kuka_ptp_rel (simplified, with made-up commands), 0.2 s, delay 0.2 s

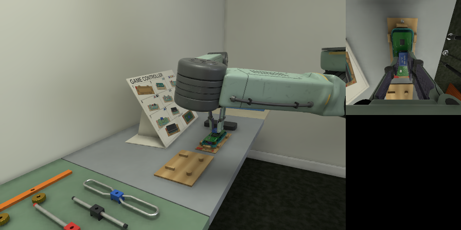R joints -46 97 81 127 79 93 9, 588 -116 66, 0 0 -100, -100 -1 0, 21. Torso joints 619. Base. Camera 326 607 342, 52 -81 -28, -85 -53 -4

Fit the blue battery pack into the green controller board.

PTP_REL {A1 -0.07, A2 -0.23, A3 0.55, A4 0.20, A5 0.51, A6 -0.32, A7 -0.05}
GRIP(15.7)
